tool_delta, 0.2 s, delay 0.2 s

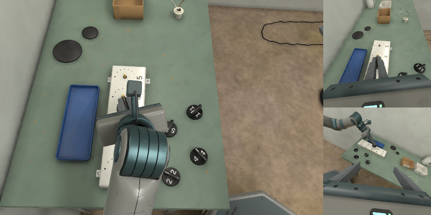R 315 326 412, -73 67 -13, -29 -13 95, 128. L -55 551 286, -19 70 69, 96 -1 27, 8. Camera 647, 6 89 45, 100 -6 0

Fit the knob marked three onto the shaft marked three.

R500500500500500500500 L485483501505500496492
